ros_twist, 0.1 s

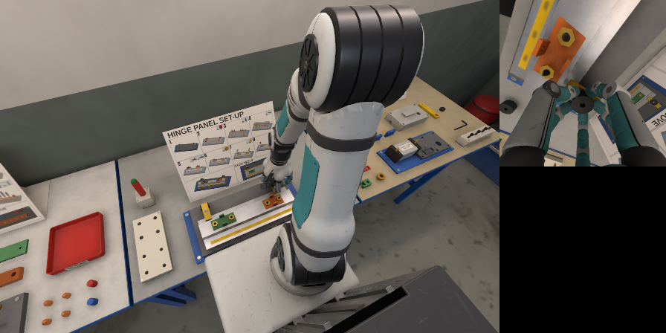R 365 -103 82, 0 0 -100, 95 -32 0, 30, tips 0 -22 146, 20 -7 146, 14 18 146, -14 20 146, -22 -7 146. Base. Head -23 55. Camera 6 159 818, 52 -23 -82, -40 -92 0

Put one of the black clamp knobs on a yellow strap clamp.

twist: {linear: {x: -0.006, y: 0.006, z: -0.002}, angular: {x: 0.01, y: -0.01, z: -1.98}}
gripper: {position: 0.015}
thumb: {thumb_x: 0.000, thumb_y: 0.000, thumb_z: 0.000}
index: {index_x: 0.000, index_y: 0.000, index_z: 0.000}
middle: {middle_x: 0.000, middle_y: 0.000, middle_z: 0.000}
ring: {ring_x: 0.000, ring_y: 0.000, ring_z: 0.000}
little: {little_x: 0.000, little_y: 0.000, little_z: 0.000}
cmd_vel: {linear: {x: 0.000, y: 0.000}, angular: {z: 0.00}}
head: {pan: 0.00, tilt: 0.00}
